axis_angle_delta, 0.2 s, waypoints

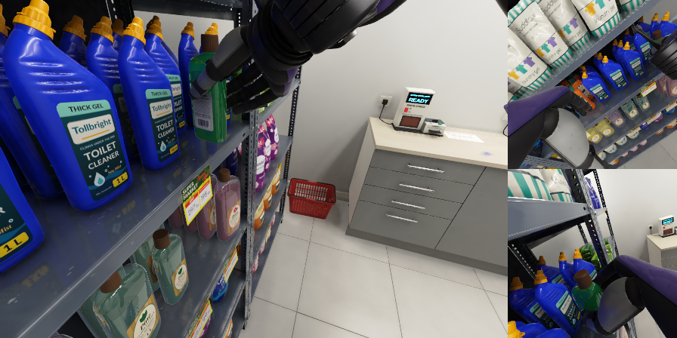R 839 -129 1390, 82 -8 -57, -10 -100 0, 41, tips 26 50 217, 36 117 219, 7 116 219, -22 113 212, -48 116 191. L 572 342 1513, 0 0 -100, -100 0 0, 168, tips 26 19 216, 37 -182 218, 7 -183 219, -22 -184 213, -49 -181 180. Camera 564 354 1506, 27 -82 -51, -94 -33 3

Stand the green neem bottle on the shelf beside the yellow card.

right position: -4.1 0.5 0.8; rotation: -0.48 0.05 0.88 0.6; gripper: 2.6; thumb: 0.2 2.7 -0.8; index: 0.0 -1.6 -0.4; middle: 0.1 -0.7 -0.3; ring: 0.0 -0.3 -0.1; little: 0.0 0.1 0.0
left position: -0.2 0.0 0.1; rotation: -0.18 -0.98 -0.04 0.1
